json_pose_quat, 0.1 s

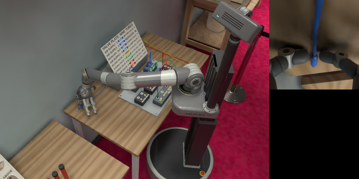R 806 1 846, 20 32 -93, -75 66 7, 16, tips 0 -21 157, 30 125 157, 0 19 161, -30 124 158. Base. Camera 298 1147 2344, 7 -67 -74, -99 -10 0
{"arm": {"position": [0.806, 0.001, 0.846], "rotation": [0.159, -0.399, 0.896, 0.110], "gripper": 0.016, "thumb": [0.000, -0.021, 0.157], "index": [0.030, 0.125, 0.157], "middle": [0.000, 0.019, 0.161], "ring": [-0.030, 0.124, 0.158]}, "base": [0.000, 0.000, 0.000]}

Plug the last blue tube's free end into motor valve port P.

{"arm": {"position": [0.805, 0.002, 0.844], "rotation": [0.160, -0.398, 0.896, 0.114], "gripper": 0.008, "thumb": [0.000, -0.017, 0.158], "middle": [0.000, 0.014, 0.161], "ring": [-0.030, 0.125, 0.157]}}
